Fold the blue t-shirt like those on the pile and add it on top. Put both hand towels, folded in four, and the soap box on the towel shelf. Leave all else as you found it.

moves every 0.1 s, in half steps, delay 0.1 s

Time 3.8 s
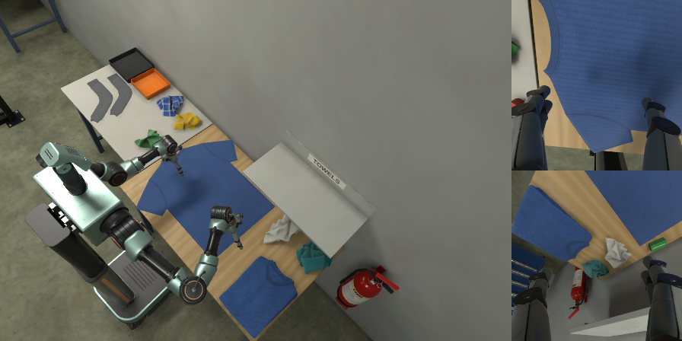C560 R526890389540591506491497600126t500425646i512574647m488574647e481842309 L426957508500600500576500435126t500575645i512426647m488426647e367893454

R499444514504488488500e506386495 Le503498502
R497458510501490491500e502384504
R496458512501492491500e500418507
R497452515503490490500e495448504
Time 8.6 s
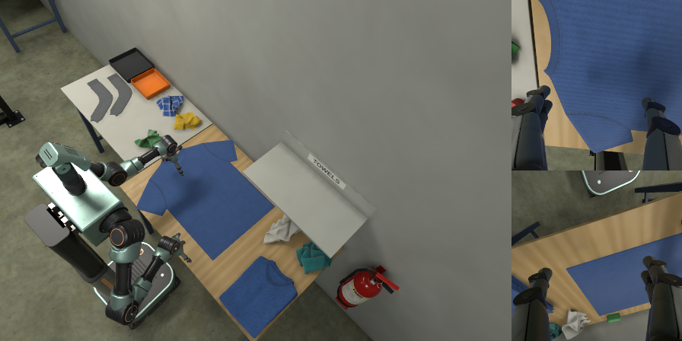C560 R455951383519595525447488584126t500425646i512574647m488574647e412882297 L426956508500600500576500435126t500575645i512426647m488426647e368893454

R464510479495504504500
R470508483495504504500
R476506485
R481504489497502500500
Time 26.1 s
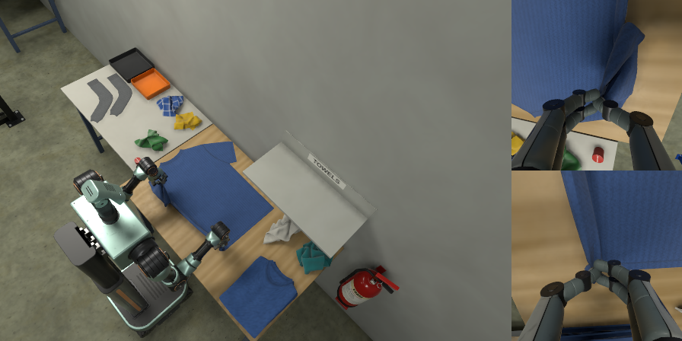C560 R505974398502600502571497570000t500497641i512504644m488505644e451941343 L413959483515598515431521431000t500503641i512496643m488494644e355942427

R510496510 L525494523m500521489
L515496513
L503496502501500498500
L498496499
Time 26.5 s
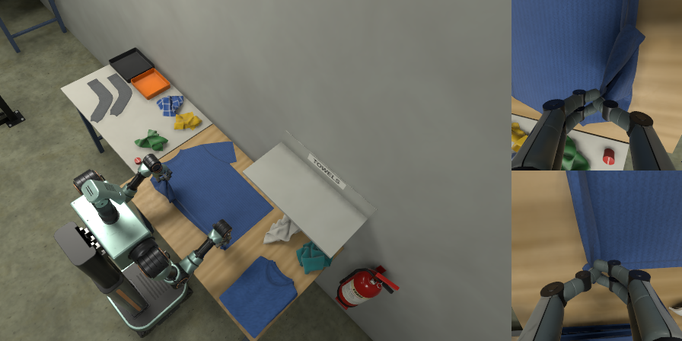C560 R507974401502600502571497570000t500497641i512504644m488505644e453941345 L419958489517597516431523431000t500503641i512496643m488495644e359942431

hold
hold
hold
hold
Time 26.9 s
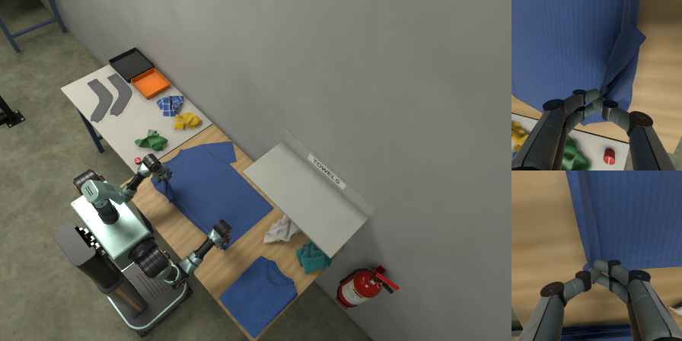C560 R507974400502600502571497570000t500497641i512504644m488505644e453941345 L419958488518597516431524431000t500503641i512496643m488495645e359942431

Lm500521488
L498498499i500519490
hold
Lt500478485
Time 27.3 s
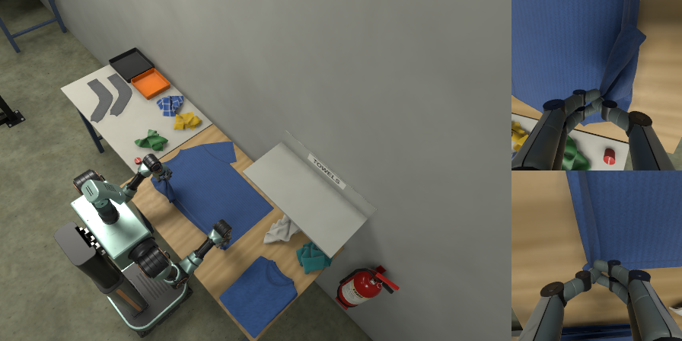C560 R507974401502600502571497570000t500497641i512504644m488505644e453941345 L419958489518597516431524431000t500502641i512496643m488495645e359942432

hold
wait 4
R505498504499500502500 L509500509499500502500
R509498509 L520504520
R510500510498500503500 L527506527499500502500
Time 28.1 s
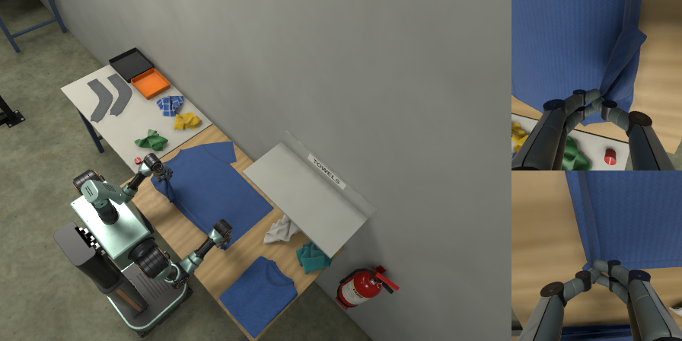C560 R507974401502600502571498570000t500497641i512504644m488505644e454941345 L420958490517597516431523431000t500502641i512496643m488495645e360942432

R512502511496498505500 L529506528498500503500
R512502511496498505500 L531508529
R512502514496500505500 L532512531498500503500
R514504515495500504500 L535516533498500503500
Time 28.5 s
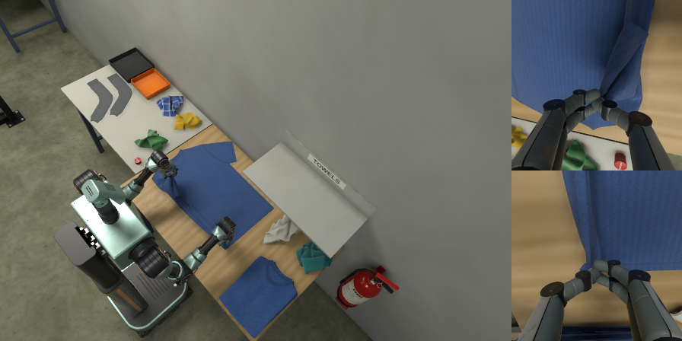C560 R510975404498600499570502571000t500497641i512504644m488505644e457939349 L426961496515598514431521431000t500502641i512496643m488495645e366940438

R516504516494500505500 L537518537498500503500
R516506516495500506500 L541522539496500505500
R516508516495500506500 L539524538495500506500
R515510513494500505500 L536528536494500508500
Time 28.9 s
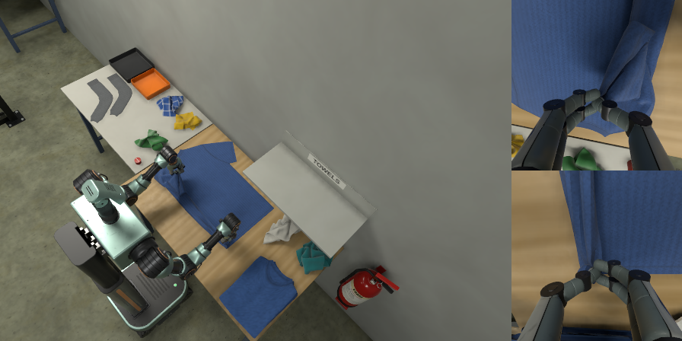C560 R513976407494600495570508571000t500497641i512504644m488505644e461937355 L435965505511599511430516430000t500502641i512497643m488495645e374937445

R513508512494500505500 L534530532493500507500
R512510511494500505500 L531530529493500507500
R512510511495500506500 L527532527493500507500
R510510510495500506500 L525530523495500506500m500521488
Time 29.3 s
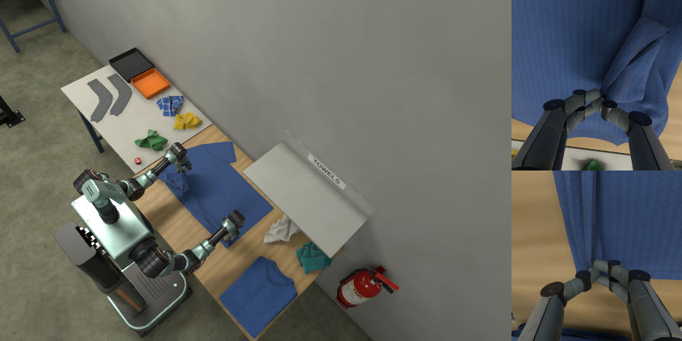C560 R516979410489599490570515570000t500497641i512504644m488505644e466934360 L442972512505600505430507429000t500502641i512497643m488495645e383931452

R507510507495500504500 L520528520495500506500
R505510506496500502500 L517526517494500505500
R505508504498500503500 L514522515495500504500t500484490m500517491
R503504502 L509512509i500510495
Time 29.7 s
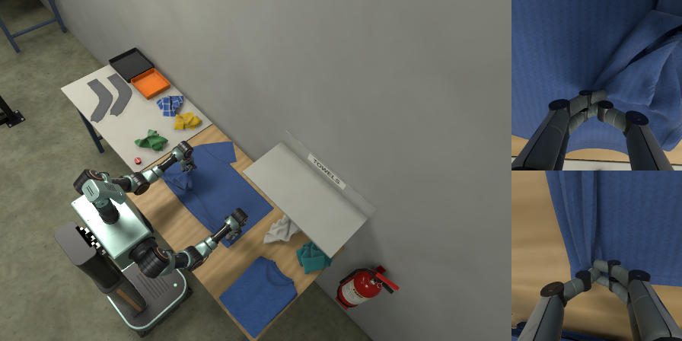C560 R518981412486598486569519570000t500497641i512504644m488505644e469932364 L446979516500600500430500429000t500495638i512505640m488500642e389925459

Lt500484489
Lt500483488i500512494m500518490
Li500512493m500519490
Lm500519489
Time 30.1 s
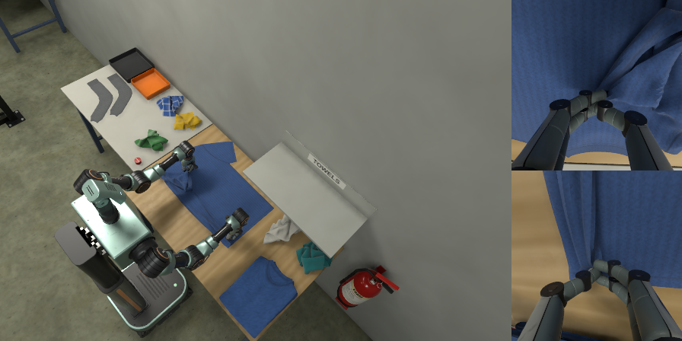C560 R518982412485598486569520570000t500497641i512504644m488505644e470931365 L447980517500600500429500429000t500495639i512505641m488500643e391923460

Lt500485490i500510494m500517491
Lt500491494i500505498m500512495
Lt500496497i500501500m500507497
R500498500t500522486i500482490m500481490 L498494499t500499498i500499501m500505498
R502498501t500512493i500492495m500490495 L497482498501500498500t500506501i500491503m500497500
R505498504501500498500t500493501i500508501m500507501 L497468498502500497500t500520504i500479506m500484503
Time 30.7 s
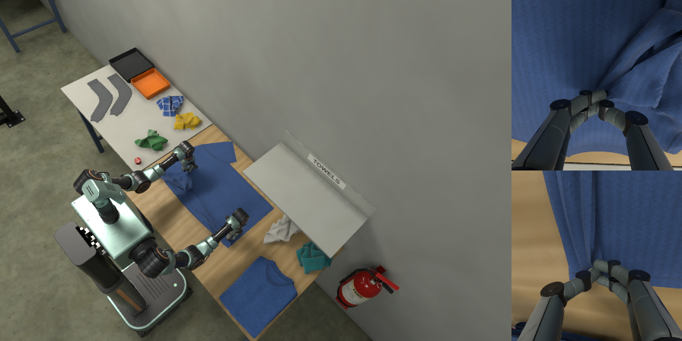C560 R519982413485598486569520570000t500497641i512504644m488505644e470931365 L447979517500600500429501429000t500498639i512505641m488499644e390924460

R506498505t500480504i500518503m500517502 L495464494504500495500t500528505i500477506m500477503
R505498506502500497500t500477504i500520503m500518502 L493462493505500496500t500517506i500481507m500488504
R505496506m500514502 L490464490505500496500t500518504i500478505m500489501
R507496507502500497500t500494501i500506501m500506501 L488464486506500495500t500515501i500481501m500487500
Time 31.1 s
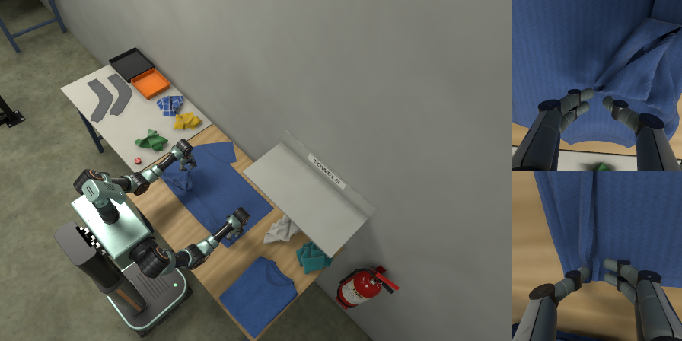C560 R520982414487598487569518570025t500478645i512520646m488520646e471930366 L446972516503600503430505429016t500518644i512487647m488482648e389925458

R509496509502500497500i500501500m500501500 L480464480506500492500t500522500i500476500m500479499
R510496510504500495500 L471464472506500492500
R510494510504500495500 L463464466507500493500t500510500
R510494510505500496500 L458466460509500491500
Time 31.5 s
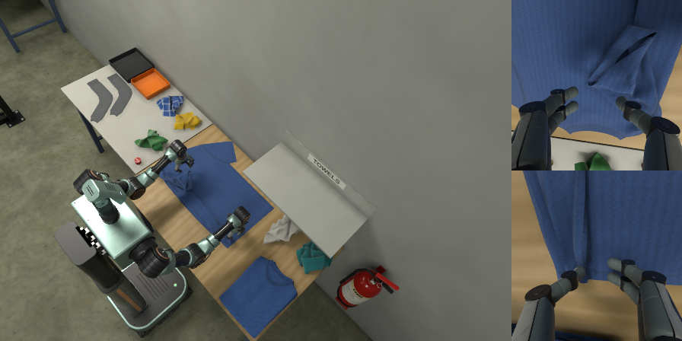C560 R522981416489599489570515570031t500476645i512523647m488523646e471930367 L442965512508599508430512430057t500538645i512464648m488464647e384930454

R510492510505500496500 L454472454509500491500m500499500
R510490510504500495500t500495500i500505500m500506500 L451482455507500493500
R509488509504500495500t500490500i500510500m500510500 L453492456506500495500i500500499
R507488507506500495500i500509500 L454498457t500499501i500501499
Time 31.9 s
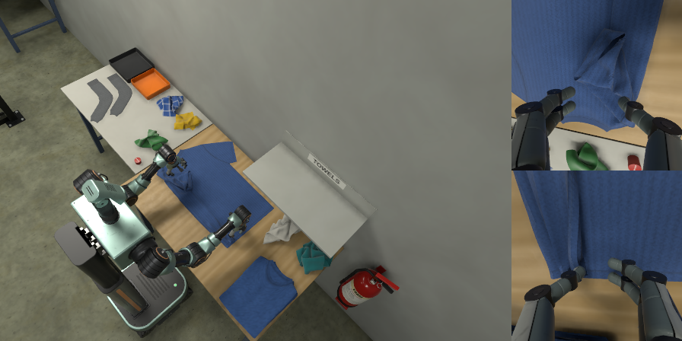C560 R525980419492599492570512570035t500473646i512525647m488525646e472929368 L432960502514598515431521431061t500540645i512461647m488461647e374937444

R507488507506500495500 L456498458501500498500
R506488505504500495500 L458498460
R506486505504500495500 L459500461
R504486505505500496500 L461500462500500500500
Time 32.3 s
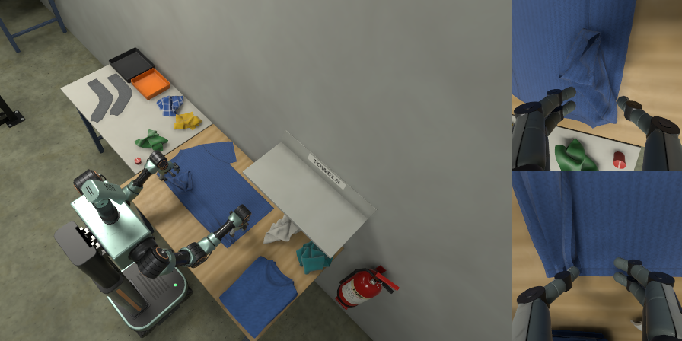C560 R527978420495600495570507571050t500466645i512533647m488533646e472929368 L424960494516597516431523431060t500539646i512462646m488461647e365940436

R502486504505500496500 L463500463501500498500
R502486501504500495500 L466498468
R502486501 L469498471
R502488501502500497500 L471498472500500500500
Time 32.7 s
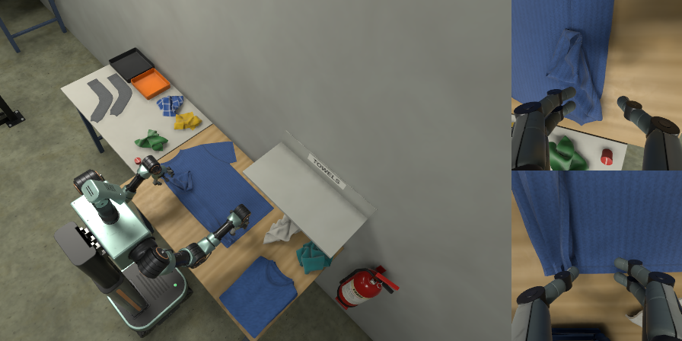C560 R528975421498600498570502571050t500466645i512533647m488533646e472929367 L416960486517597517431524431060t500539646i512462646m488461647e358942429

R502488501 L474500474
R500490500502500497500 L476500478
R498492499 L485498487
hold
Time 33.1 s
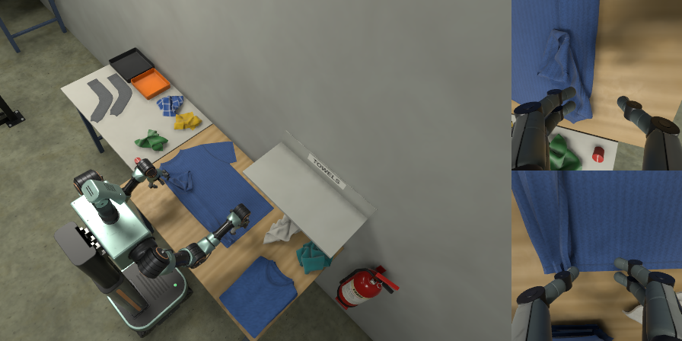C560 R528973422500600500570500571050t500466645i512533647m488533646e472929367 L411960481517597517431524431060t500539646i512462646m488461647e351942424

hold
hold
L500498497501500498500
R497498498 B501500500
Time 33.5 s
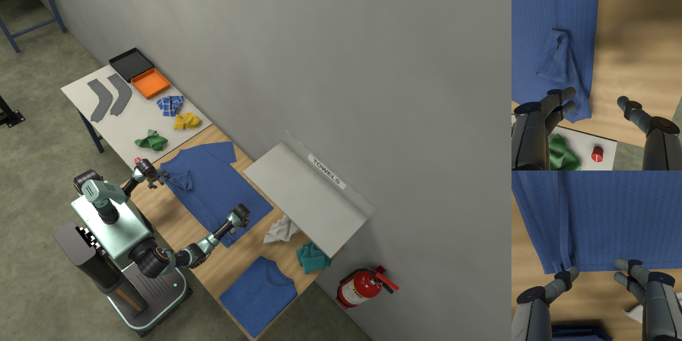C560 R528973422500600500570500571050t500466645i512533647m488533646e472929367 L411960481517597517431524431060t500539646i512462646m488461647e352942424

R495498494 L497498498 B503500500
R493498493 B504500500
R491498491 B506500500
R490498490 B507500500
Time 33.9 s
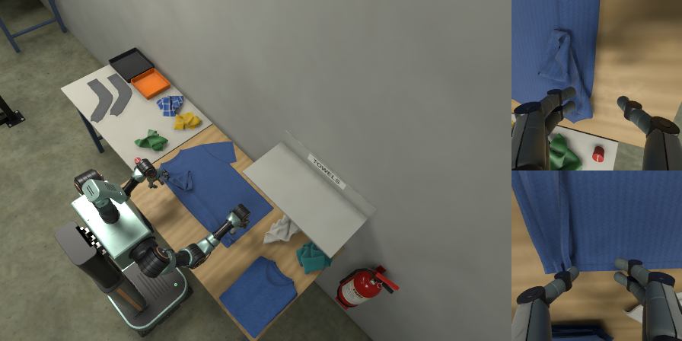C560 R528973422500600500570500571050t500466645i512533647m488533646e472930367 L412960482517597517432525431060t500539646i512462646m488461647e352942424

R487498488 B508500500
R485498487 B509500500
R483498483 B511500500
R483498483 B512500500
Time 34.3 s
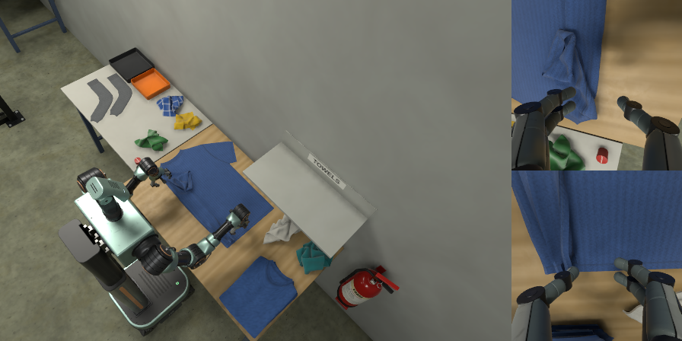C560 R528973422500600500570500571050t500466645i512533647m488533646e472932367 L415960485517597517432525431060t500539646i512462646m488461647e354942426

R481500482 B513500500
R480498480 B513500500
R478498479 B514500500
R476498478 B515500500
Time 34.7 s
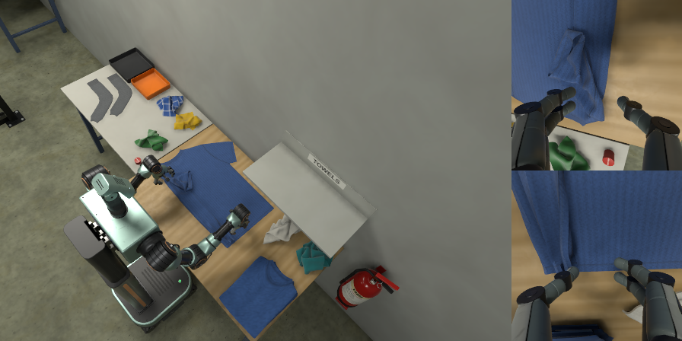C560 R528973422500600500570500571050t500466645i512533647m488533646e473934367 L419960489517597517432524431060t500539646i512462646m488461647e358942430

R475498477 B516500499
R476500478 B516500499
R475498477 B517500500
R475498477 B517500500
